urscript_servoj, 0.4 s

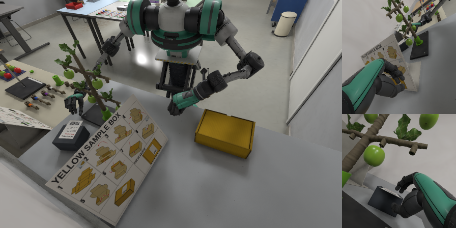R joints 17 53 -21 63 6 47 55, 585 -408 860, 76 45 -47, 47 12 88, 34, tips 15 22 124, 23 71 125, 6 71 125, -10 40 66, -21 39 59. L joints 47 50 -32 100 94 -67 -39, 524 158 966, 10 -24 -97, -38 89 -26, 5, tips 15 -37 125, 24 -57 125, 7 -56 125, -10 -40 66, -22 -39 60. Torso joints 252. Base. Camera 970 316 1497, -61 -25 -75, -32 95 -6
servoj([0.3004, 0.9187, -0.3731, 1.1074, 0.1026, 0.8126, 0.9666]) # right
rq_move(166) # right
set_thumb([0.015, 0.022, 0.124]) # right
set_index([0.023, 0.071, 0.125]) # right
set_middle([0.006, 0.071, 0.125]) # right
set_ring([-0.010, 0.040, 0.066]) # right
set_little([-0.021, 0.039, 0.059]) # right
servoj([0.8223, 0.8765, -0.5616, 1.7451, 1.6365, -1.1621, -0.6807]) # left
rq_move(242) # left
set_thumb([0.015, -0.037, 0.125]) # left
set_index([0.024, -0.057, 0.125]) # left
set_middle([0.007, -0.056, 0.125]) # left
set_ring([-0.010, -0.040, 0.066]) # left
set_little([-0.022, -0.039, 0.060]) # left
set_torso([0.252])
set_base([0.000, 0.000, 0.0000])

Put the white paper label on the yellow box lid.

servoj([0.4127, 0.8554, -0.4336, 1.0290, 0.0549, 0.7998, 0.9781]) # right
rq_move(187) # right
set_thumb([0.015, 0.026, 0.125]) # right
set_index([0.023, 0.067, 0.126]) # right
set_middle([0.006, 0.066, 0.125]) # right
set_ring([-0.011, 0.041, 0.066]) # right
servoj([0.8225, 0.8755, -0.5617, 1.7423, 1.6370, -1.1620, -0.6831]) # left
set_thumb([0.015, -0.036, 0.125]) # left
set_middle([0.007, -0.057, 0.125]) # left
set_base([0.000, 0.000, 0.0003])
